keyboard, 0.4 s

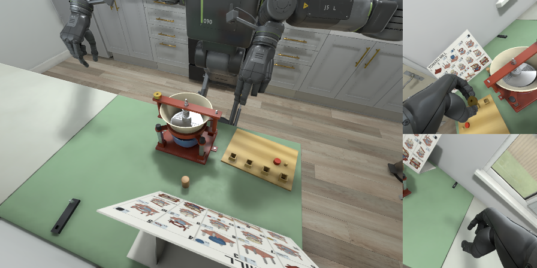R -386 330 613, 0 100 0, -33 0 -94, 16, tips 15 25 124, 15 69 125, 7 44 74, -10 40 66, -21 39 60. L 130 324 418, 0 100 0, 39 0 92, 17, tips 15 -28 125, 23 -62 125, 6 -60 125, -10 -42 56, -22 -42 51. Base. Camera 562, 2 76 65, 100 -3 0

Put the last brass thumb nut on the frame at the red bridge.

R> a2 f1 s1 L> a59 f11 s13 q3 x15
